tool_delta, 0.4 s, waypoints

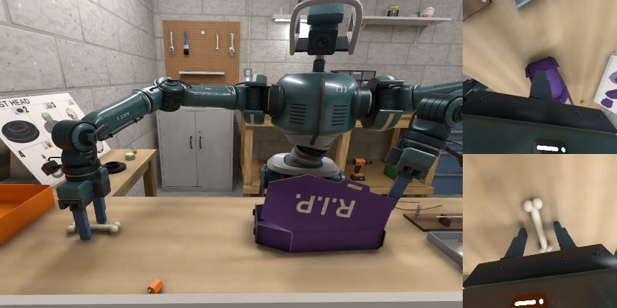R -308 325 458, 1 100 -1, -1 1 100, 54. L 346 252 449, -32 94 -8, -54 -25 -81, 0. Base. Camera 341, 0 31 95, 100 -2 0

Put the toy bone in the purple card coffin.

R500500503500500500446 L505501503502487466540 B500500500
